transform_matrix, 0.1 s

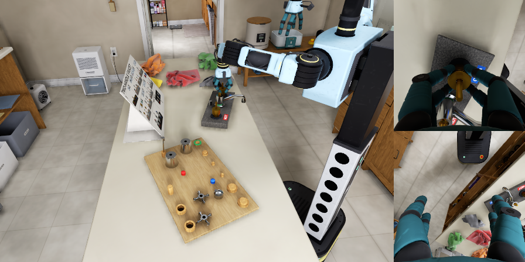R 363 -193 368, 0 0 -100, 0 100 0, 112, tips 19 -66 131, 19 66 131, -19 66 131, -19 -66 131. L 562 82 74, 0 0 -100, -64 -77 0, 14, tips 20 15 129, 19 -15 130, -19 -16 130, -19 15 130. Base. Camera -259 1073 767, 58 -55 -61, -71 -70 -4
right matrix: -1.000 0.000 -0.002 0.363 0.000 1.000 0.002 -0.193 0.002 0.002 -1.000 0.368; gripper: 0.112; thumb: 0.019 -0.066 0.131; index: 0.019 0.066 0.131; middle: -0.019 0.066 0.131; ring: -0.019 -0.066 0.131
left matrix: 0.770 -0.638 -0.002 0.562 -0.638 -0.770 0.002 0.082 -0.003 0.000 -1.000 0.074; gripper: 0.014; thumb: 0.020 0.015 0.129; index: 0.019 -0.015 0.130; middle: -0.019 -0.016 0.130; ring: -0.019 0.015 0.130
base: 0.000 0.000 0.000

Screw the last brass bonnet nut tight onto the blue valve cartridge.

right matrix: -1.000 0.000 -0.002 0.363 0.000 1.000 0.001 -0.194 0.002 0.001 -1.000 0.368
left matrix: 0.226 -0.974 -0.002 0.563 -0.974 -0.226 0.003 0.082 -0.004 0.001 -1.000 0.075; gripper: 0.000; thumb: 0.018 -0.004 0.120; index: 0.019 0.016 0.111; middle: -0.019 0.018 0.109; ring: -0.019 -0.017 0.110
